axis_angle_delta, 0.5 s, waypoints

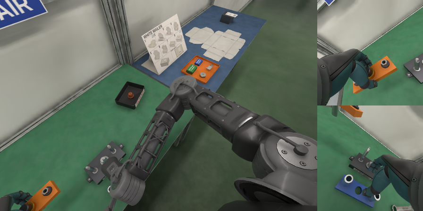R 390 -1 79, 2 0 -100, 100 0 2, 64, tips 15 7 125, 24 86 126, 6 86 125, -10 40 66. L 485 214 193, 3 0 -100, -100 -2 -3, 44, tips 15 -14 125, 24 -73 125, 7 -74 126, -10 -43 56. Base. Camera 204 -55 701, 35 -43 -83, -78 -63 0

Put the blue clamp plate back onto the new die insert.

right position: -2.2 0.1 0.0; rotation: 0.88 -0.46 -0.09 0.2; gripper: 6.4; thumb: 0.0 0.0 0.0; index: 0.0 0.0 0.0; middle: 0.0 0.0 0.0; ring: 0.0 0.1 -0.1
left position: 0.1 0.0 0.4; rotation: 0.48 -0.87 0.11 0.1; gripper: 2.9; thumb: 0.3 -3.4 -0.9; index: -0.2 1.6 -0.4; middle: -0.1 1.8 -0.7; ring: 0.0 0.0 0.0
base: 0.0 0.0 0.0
